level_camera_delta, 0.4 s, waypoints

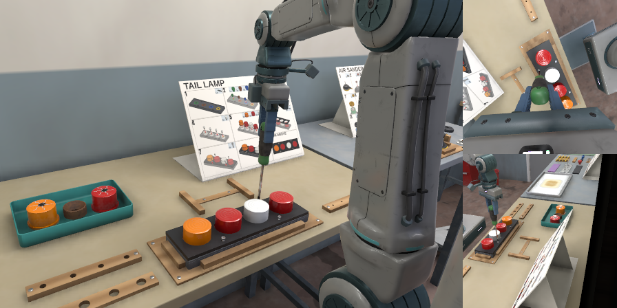R 94 271 752, 1 100 0, 22 0 -98, 31. Base. Camera 1351, 2 40 92, 100 -6 0

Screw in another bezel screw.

R501500502499390499490 B500500500
